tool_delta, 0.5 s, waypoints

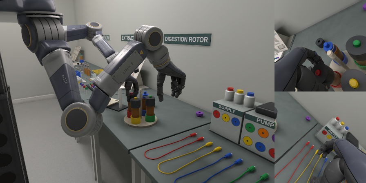R 112 214 654, 0 100 0, 78 0 62, 57, tips 15 10 124, 24 83 125, 6 83 125, -10 40 66, -21 39 60. L -33 326 1001, 0 100 0, -54 0 -84, 44, tips 15 -16 124, 23 -75 125, 6 -76 125, -10 -42 56, -22 -41 51. Base. Camera 1245, 0 29 96, 100 1 0

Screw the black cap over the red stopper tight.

R500501499500499501499t500500500i501500500m500500500r500500500l500500500 L498501504499499616485t501485498i500506499m500507499r500500500l500500500 B500500500
